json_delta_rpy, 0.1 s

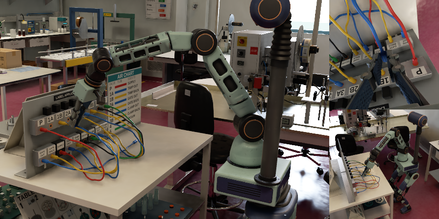R 618 283 224, 49 -6 -87, 12 99 0, 13. Base. Camera -333 1477 678, 42 -87 -26, -89 -44 3

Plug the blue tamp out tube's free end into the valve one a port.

{"arm": {"position": {"x": 13.5, "y": 2.2, "z": -5.3}, "rotation": {"roll": -0.5, "pitch": 0.1, "yaw": 1.4}, "grip": 0.00}}
